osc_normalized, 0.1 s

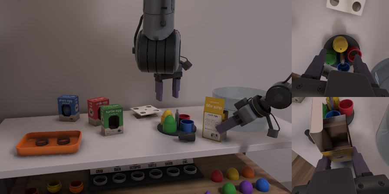R 245 -36 50, 59 49 -64, 64 -77 0, 48. L 413 114 123, 8 -1 -100, 31 -95 3, 64. Base. Camera -522 402 371, 95 -21 -25, -21 -98 0

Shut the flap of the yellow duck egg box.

[0.000, 0.000, 0.000, 0.000, 0.000, 0.000, 0.07, -0.004, 0.005, 0.036, -0.010, -0.044, -0.177, -0.36, 0.000, 0.000, 0.000]
